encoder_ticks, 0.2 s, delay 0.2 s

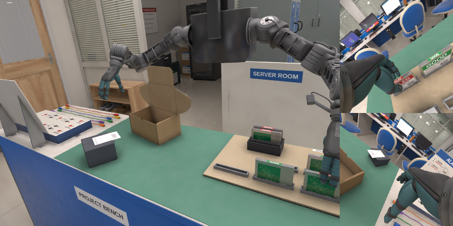R joints 21 60 -13 116 50 -79 29, 532 -365 171, 0 0 -100, 100 0 0, 96, tips 15 -12 123, 21 106 124, 4 106 125, -13 107 122. L joints 54 50 -40 51 67 -56 -11, 682 545 78, -2 0 -100, -100 1 2, 24, tips 15 -27 125, 24 -66 126, 6 -67 125, -10 -40 65. Torso joints 324. Base. Camera 1264 507 465, -75 -55 -36, -56 82 -10
2288,2731,1905,3369,2618,1150,2380,96,15,-12,123,21,106,124,4,106,125,-13,107,122,2667,2612,1588,2630,2805,1413,1921,24,15,-27,125,24,-66,126,6,-67,125,-10,-40,65,324,0,0,2048

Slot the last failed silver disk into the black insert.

2287,2731,1905,3369,2618,1150,2380,96,15,-12,123,21,106,124,4,106,125,-13,107,122,2660,2607,1590,2622,2806,1424,1915,24,15,-27,125,24,-66,126,6,-67,125,-10,-40,65,324,0,0,2048
